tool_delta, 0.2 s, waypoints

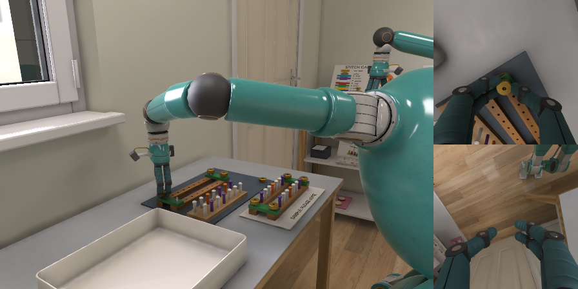R 612 200 1305, 0 100 0, -80 0 -60, 30, tips 0 -24 145, 12 23 147, -12 23 147. L -170 394 930, 0 100 -1, -35 0 94, 15, tips 0 16 144, 12 -15 146, -12 -17 146. Base. Camera 445, -1 27 96, 100 2 0

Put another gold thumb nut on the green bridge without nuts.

R500500500t500500500i500500500m500500500 L499499502501500553485t500479490i500516494m500520492 B500500500
